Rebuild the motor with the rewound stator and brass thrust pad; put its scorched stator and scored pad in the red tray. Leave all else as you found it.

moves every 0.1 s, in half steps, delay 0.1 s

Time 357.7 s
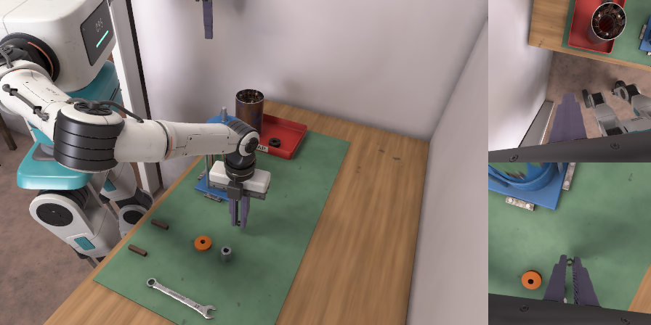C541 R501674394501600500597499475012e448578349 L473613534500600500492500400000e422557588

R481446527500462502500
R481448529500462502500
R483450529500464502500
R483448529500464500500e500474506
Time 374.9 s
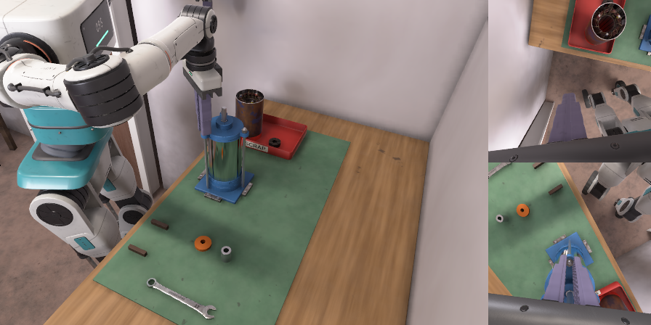C541 R478632430500600500465500594012e453564359 L473613534500600500492500400000e422557588

R500500500500610500500
R500500500500610500500e496482504
R500500500500610500500
R500500500500610500500
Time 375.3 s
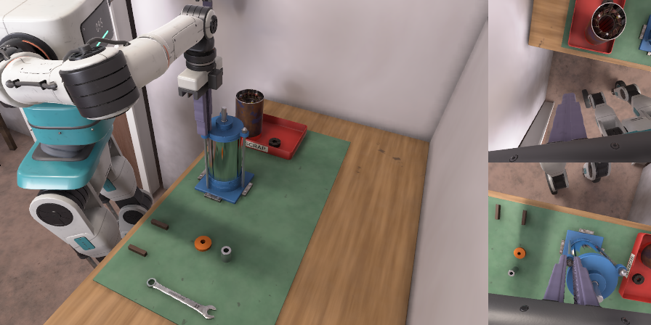C541 R478632430500600500546500589012e452561360 L473613534500600500492500400000e422557588

R500500500500610500500e494482502
R500500500500610500500
R500500500500608500500
R500500500500608500500e494482504
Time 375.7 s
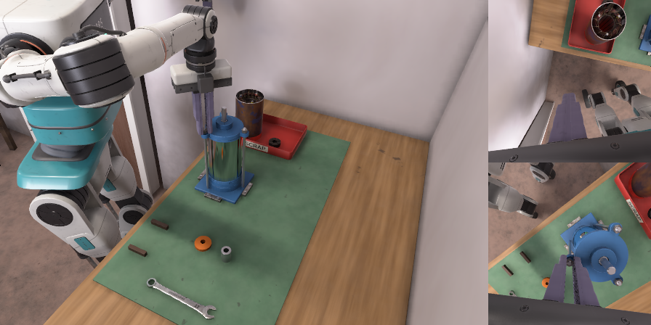C541 R478632430500600500597500525012e451557360 L473613534500600500492500400000e422557588

R500500500500610498500
R500500500500610498500
R500500500500610500500e494480506
R500500500500610500500
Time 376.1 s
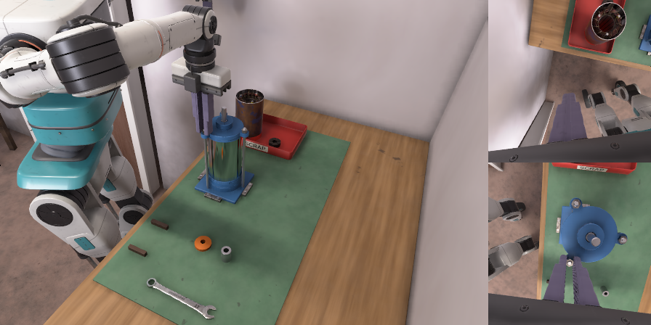C541 R478632430500600500584500445012e450554361 L473613534500600500492500400000e422557588

R500500500500610500500
R500500500500610500500e494478508
R500500500500610500500
R500500500500610500500
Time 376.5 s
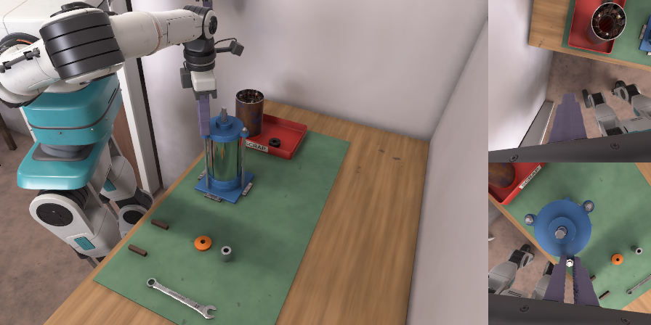C541 R478632430500600500515500401012e449549363 L473613534500600500492500400000e422557588

R500500500500610500500e491474512
R500500500500610500500
R500500500500610500500
R500500500500602500510
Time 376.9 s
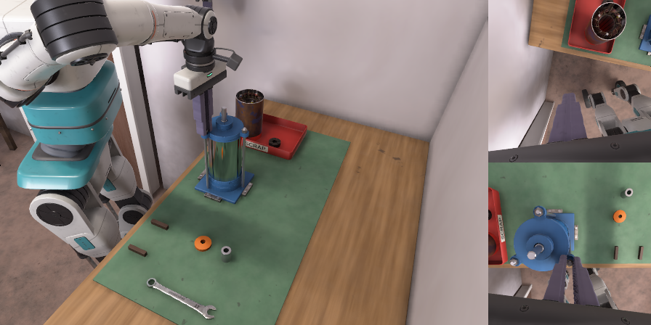C541 R478632430500600500436500423012e447544365 L473613534500600500492500400000e422557588

R500500500500562500500
R500500500500522500500
hold
hold
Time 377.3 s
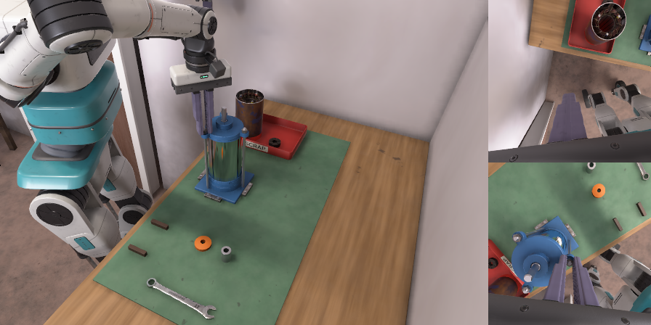C541 R478632430500600500407500462015e446541366 L473613534500600500492500400000e422557588

hold
hold
hold
R500500500500454500500e502506498
R500500500500410500500
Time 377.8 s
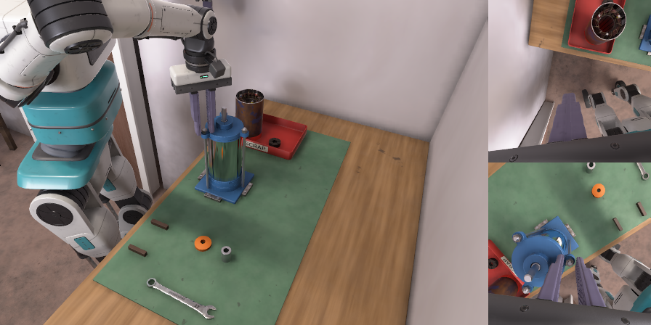C541 R478632430500600500409500458022e446541366 L473613534500600500492500400000e422557588

R502500500500396500500
R502500500500396500500
R500500500500394500500
R500500500500394500500e506518492
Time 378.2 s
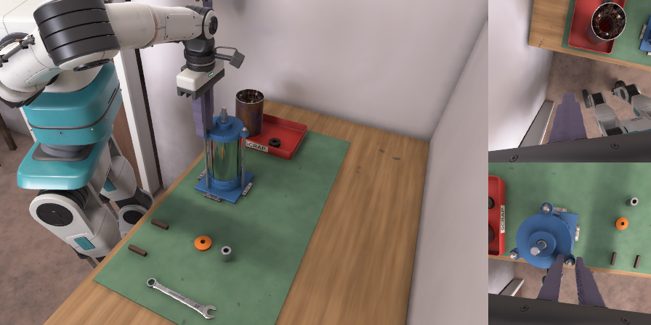C541 R479632430500600500466500406022e448546364 L473613534500600500492500400000e422557588

R500500500500394500500
R500500500500394500500
R500500500500396500500
R500500500500396500500e506516494
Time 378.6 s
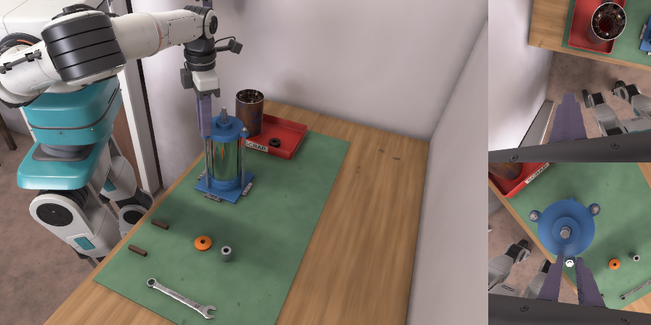C541 R478632430500600500544500410022e449550362 L473613534500600500492500400000e422557588

R500500500500394500500
R500500500500394500500
R500502500500394500500e504516496
R500500500500394500500
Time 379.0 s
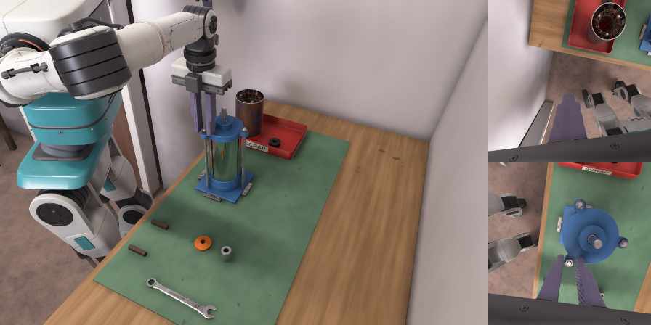C541 R479632430500600500595500470022e451555361 L473613534500600500492500400000e422557588

R500500500500394500500
R500500500500396500500e504514496
R500500500500396500500
R500500500500394500500
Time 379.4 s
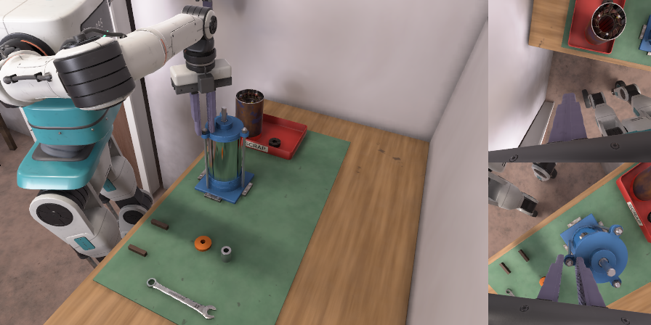C541 R478632430500600500588500548022e452558360 L473613534500600500492500400000e422557588

R500502500500394500500e504514498
R500500500500394500500
R498500500498394500500
R500500500498394500500e504510500
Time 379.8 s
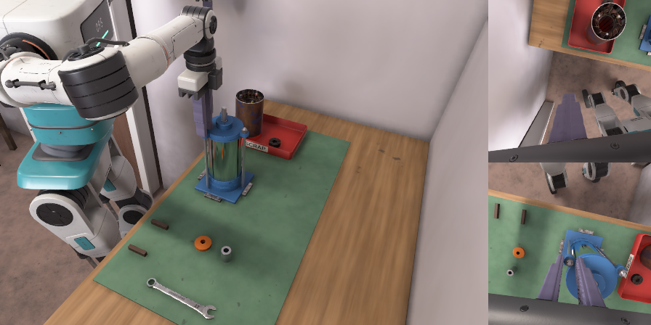C541 R478632430500600500526500597022e452561359 L473613534500600500492500400000e422557588

R500500500500394500500
R500500500500396500500
R500500500500396500500
R500500500500402500500e502506502
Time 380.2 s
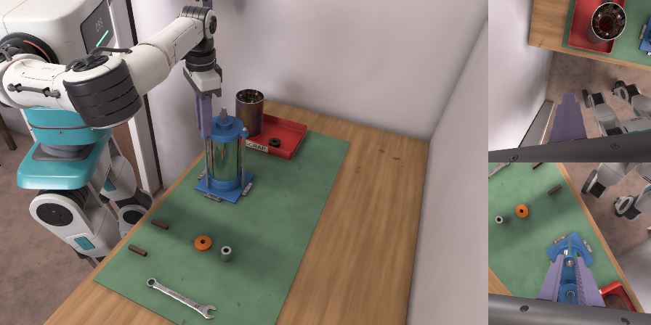C541 R478632430500600500449500586022e453565359 L473613534500600500492500400000e422557588

R500500500498438500500
R500500500
hold
R500500500500500500478
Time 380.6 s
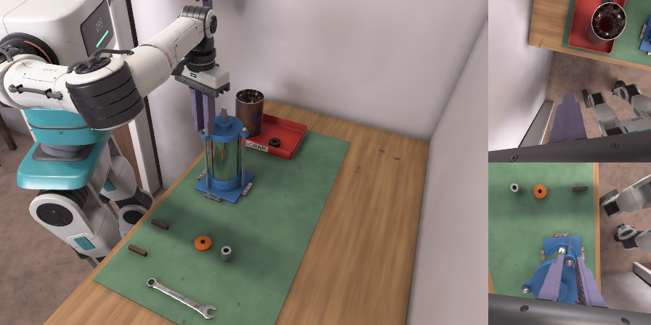C541 R478632430500600500421500561022e454565359 L473613534500600500492500400000e422557588

R500500500
hold
hold
R500500500500508500500
R500500500500546500500
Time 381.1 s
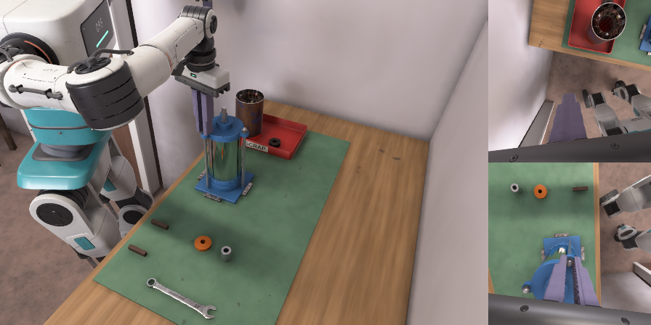C541 R478632430500600500421500561012e454565359 L473613534500600500492500400000e422557588

R500500500500588500500
R500500500500606500500e496486500
R500500500500610500500
R500500500500610500500
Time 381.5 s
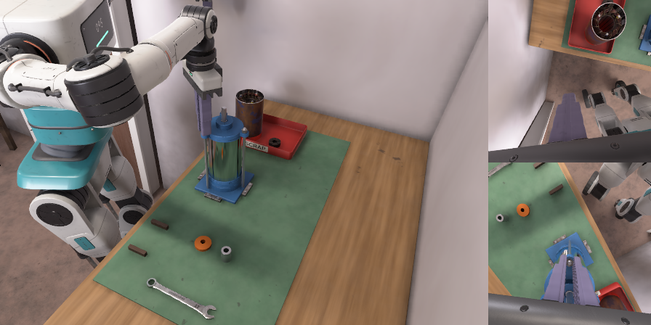C541 R478632430500600500465500594012e453564359 L473613534500600500492500400000e422557588

R500500500500610500500e496484500
R500500500500610500500
R500500500500610500500
R500500500500610498500e494484502
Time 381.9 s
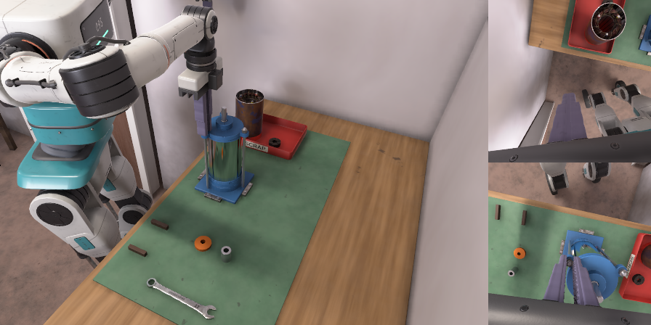C541 R478632430500600500546500589012e453561360 L473613534500600500492500400000e422557588

R500500500500610498500
R500500500500610500500
R500500500500610500500e494480502
R500500500500610500500
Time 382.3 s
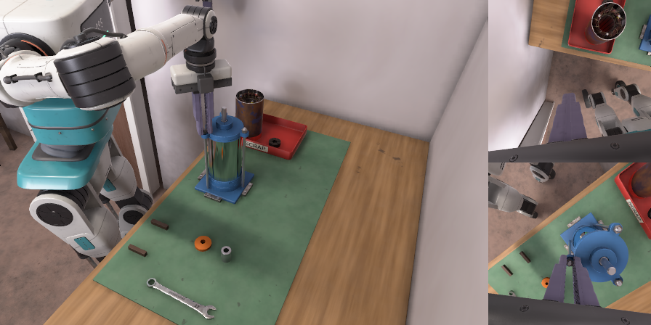C541 R478632430500600500597500525012e452558360 L473613534500600500492500400000e422557588

R500500500500610500500
R500500500500610500500e494482506
R500500500500610500500
R500500500500610500500
